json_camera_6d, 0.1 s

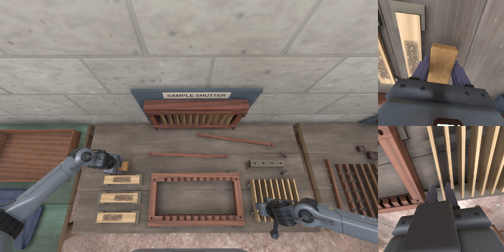R 356 399 762, 0 36 93, 100 0 0, 23. L -397 227 877, -1 36 93, 7 -93 36, 53. Base. Head 0 69. Camera 944, 0 -36 -93
{"right": {"position": [0.356, 0.399, 0.762], "rotation": [-0.004, -0.931, 0.364, 1.000, -0.005, -0.002], "gripper": 0.023}, "left": {"position": [-0.397, 0.227, 0.877], "rotation": [-0.997, -0.070, 0.021, 0.073, -0.931, 0.358], "gripper": 0.053}, "base": [0.000, 0.000, 0.000], "head": [-0.002, 1.200]}

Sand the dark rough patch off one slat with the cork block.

{"right": {"position": [0.356, 0.399, 0.762], "rotation": [-0.004, -0.932, 0.363, 1.000, -0.005, -0.002], "gripper": 0.023}, "left": {"position": [-0.425, 0.265, 0.863], "rotation": [-1.000, -0.027, 0.013, 0.029, -0.933, 0.359], "gripper": 0.043}, "base": [0.000, 0.000, 0.000], "head": [-0.001, 1.200]}
